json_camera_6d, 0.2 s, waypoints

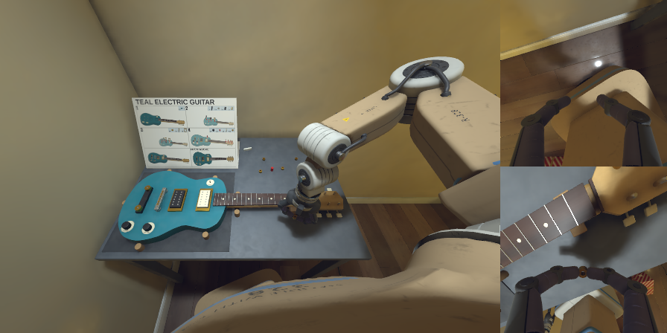R 146 170 547, -1 66 75, 87 37 -32, 9, tips 0 -14 129, 0 11 130. L -322 728 580, 0 66 75, 22 -74 64, 40, tips 0 28 146, 0 -28 147. Base. Head -20 49. Camera 1347, 0 -66 -75
{"right": {"position": [0.146, 0.170, 0.547], "rotation": [0.489, -0.653, 0.579, 0.872, 0.371, -0.318], "gripper": 0.009, "thumb": [0.000, -0.014, 0.129], "index": [0.000, 0.011, 0.130]}, "left": {"position": [-0.322, 0.728, 0.580], "rotation": [-0.976, -0.165, 0.144, 0.219, -0.735, 0.642], "gripper": 0.040, "thumb": [0.000, 0.028, 0.146], "index": [0.000, -0.028, 0.147]}, "base": [0.000, 0.000, 0.000], "head": [-0.351, 0.849]}

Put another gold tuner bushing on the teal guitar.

{"right": {"position": [0.188, 0.145, 0.555], "rotation": [0.612, -0.594, 0.522, 0.791, 0.458, -0.406], "gripper": 0.000, "thumb": [0.000, -0.010, 0.127], "index": [0.000, 0.005, 0.127]}, "left": {"position": [-0.321, 0.728, 0.580], "rotation": [-0.976, -0.165, 0.145, 0.219, -0.736, 0.641], "gripper": 0.040, "thumb": [0.000, 0.028, 0.146], "index": [0.000, -0.028, 0.146]}, "base": [0.000, 0.000, 0.000], "head": [-0.351, 0.849]}
